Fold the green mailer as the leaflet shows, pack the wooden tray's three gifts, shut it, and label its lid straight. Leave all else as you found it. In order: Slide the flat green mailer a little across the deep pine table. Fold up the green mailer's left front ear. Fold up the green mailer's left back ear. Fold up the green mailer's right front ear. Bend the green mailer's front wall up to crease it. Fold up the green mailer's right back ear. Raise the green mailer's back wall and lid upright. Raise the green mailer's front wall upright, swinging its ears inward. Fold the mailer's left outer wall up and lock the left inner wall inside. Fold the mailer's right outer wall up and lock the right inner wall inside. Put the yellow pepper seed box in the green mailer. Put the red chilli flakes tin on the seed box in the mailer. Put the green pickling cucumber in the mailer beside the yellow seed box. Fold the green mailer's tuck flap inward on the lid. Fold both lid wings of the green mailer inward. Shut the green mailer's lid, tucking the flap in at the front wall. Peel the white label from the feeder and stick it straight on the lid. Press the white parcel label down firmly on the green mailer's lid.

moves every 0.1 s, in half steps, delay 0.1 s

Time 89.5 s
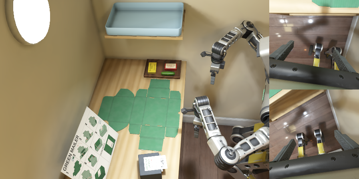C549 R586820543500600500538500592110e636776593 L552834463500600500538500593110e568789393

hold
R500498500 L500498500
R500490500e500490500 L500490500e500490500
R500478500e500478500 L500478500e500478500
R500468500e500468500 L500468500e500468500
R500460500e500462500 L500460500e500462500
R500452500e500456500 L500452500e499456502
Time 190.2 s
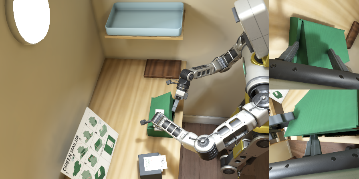C549 R519834494460571442512567574000e601814562 L500833479500583556513444582083e546768396

hold
L502510501500502500500
hold
R498498499 L502512501496502500500
R502502501499498502500 L505516504487500501500
R506504500 L507520505475498503500
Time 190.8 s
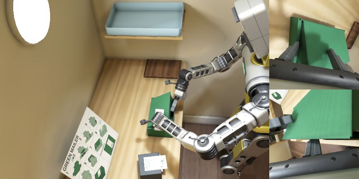C549 R519834495459571442512567574000e601814563 L500833479500584554513446583083e545767397

R511504500 L506524507468500504500
R519502501500500500500 L508526507464500505500
R535500514 L506526507459500505500
R549496534 L507528505455500504500e474476571
R551490557 L505526504457500505500
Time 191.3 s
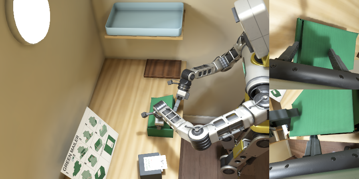C549 R525835497460571442511567574000e608814567 L500837481495597525515476596083e538761410

R539486563 L503524503464500505500
R519492538 L502520501473498504500
R504498510 L502516501481498503500
L502510501491498501500
L502504501
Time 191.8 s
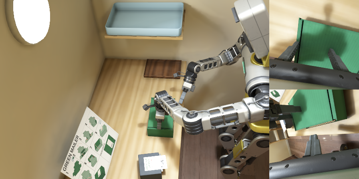C549 R532833507460570442511567573000e614812574 L500840481490600499515503599083e536759422

L502494501503500499500
L504478501507500499477
R500500500 L504456501512500498500
L507452505512500498500
L505472504
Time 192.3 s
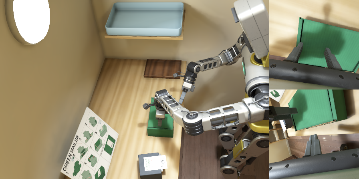C549 R532833507460571442511567573000e614812574 L501834481492600505515497599060e536756417

L502490501
hold
hold
hold
hold
R497498507505498498500 L505494476500516515491
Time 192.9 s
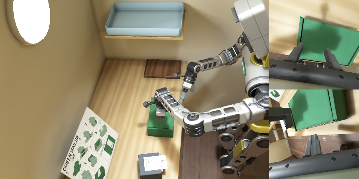C549 R532833507460571442511567573000e614812574 L502831482492600506515495599060e536756416

R491496516511496494500 L510484448501536530477e514470426
R489494522516496491500 L516474422496552543500
R485492526521496491500 L520470411492560553485
R484492530521496491500 L523468404485562559500
R483492528519496490500 L523470404478560560496
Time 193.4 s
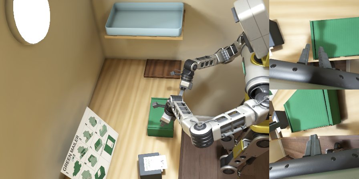C549 R529832512466580451512556582000e605809576 L506826464461591511552512585022e546748390

R480494524519496490500 L523482410474556561500
R477494519517496490500 L521496416471550562504e590542404
R476496516514496491500 L518508423469540561500e592562420
R476498512514496493500 L514516426470532559500e591560439
R474500511514498493500 L513520430468528558505
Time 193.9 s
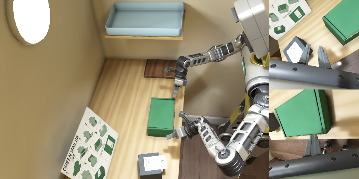C549 R523830518475589463513541590000e593804575 L512824441423562518562563546022e569758367

R472498510512498492500 L514522426464524559500
R470498510511498494500 L516522429461520560500
R466500510511498494500 L509530435462516558500
R464500509512498492500 L498542445467512551500
R467498508512498492500 L484552470478508532500e483552526
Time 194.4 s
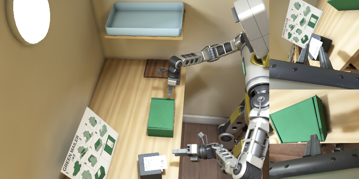C549 R515830521482595473513530594000e582799571 L515832422404522519524597508027e576767365

R475500507509498495500 L473552493490504513503
R487500506505500498500 L479534504
R495500502503500499500 L490512503499498502500
hold
hold
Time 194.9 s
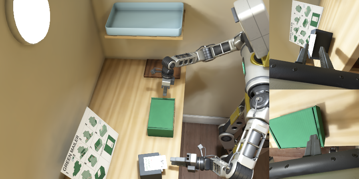C549 R510830522486597478513524596000e578797569 L511840420403513520513599501030e573774369

hold
hold
L478502502501500498496
L456502502500498500492
L455502499
L468502498500500500500
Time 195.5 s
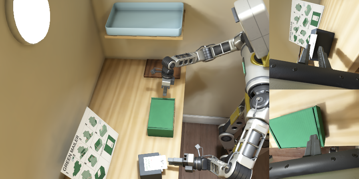C549 R510830522486597478513524596000e578797569 L505841420403513519513599501022e571774371

L486502499
hold
L500500500
L500500500500500500495
hold
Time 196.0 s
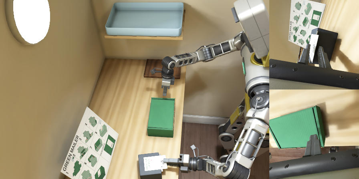C549 R510830522486597478513524596000e578797569 L502841420403513520514599501022e571774371

hold
hold
L500500500500500500483
hold
hold
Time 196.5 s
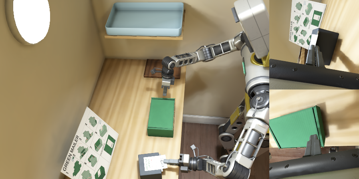C549 R510830522486597478513524596000e578797569 L502840420403512519513599501000e571774371

hold
L500496500
L498484499
L496464500
L499448502
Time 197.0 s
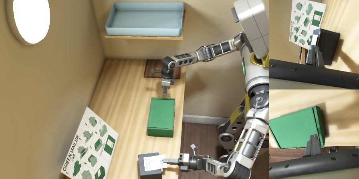C549 R510830522486597478513524596000e578797569 L502837420403513519513599501000e572772369

L511436515
L522432532500502500500e514468482
L521450566499506502500e488490504
L516476595501508503500
L515490609501508503500
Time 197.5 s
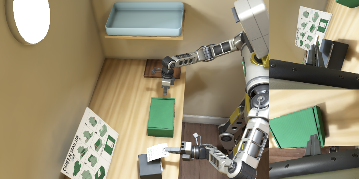C549 R510830522486597478513524596000e578797569 L506823433403513523513599501000e571768368

L516492612501508503500
L516494612500508504500e448540559
L514494611500508504500e449540568
L513500613499508502500e456542573
L516508612499508502500e463544578
